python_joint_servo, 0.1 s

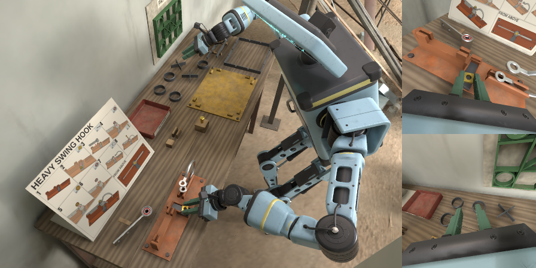R joints 97 93 -74 130 -139 49 62, 514 -440 168, 81 -7 -58, -8 -100 0, 30. L joints 107 67 -104 115 -161 36 75, 586 303 41, 79 -19 -59, -23 -97 0, 21. Torso joints 384. Base. Camera 604 755 1001, -9 -63 -77, -99 14 1
right.servo_j([1.687, 1.623, -1.291, 2.261, -2.426, 0.849, 1.076])
right.gripper.move(0.030)
left.servo_j([1.874, 1.168, -1.821, 2.004, -2.817, 0.637, 1.304])
left.gripper.move(0.021)
torso.move(0.384)
base.move(0.000, 0.000, 0.000)

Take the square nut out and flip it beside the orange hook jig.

right.servo_j([1.687, 1.625, -1.291, 2.262, -2.426, 0.847, 1.076])
left.servo_j([1.903, 1.189, -1.821, 2.037, -2.763, 0.650, 1.272])
left.gripper.move(0.000)
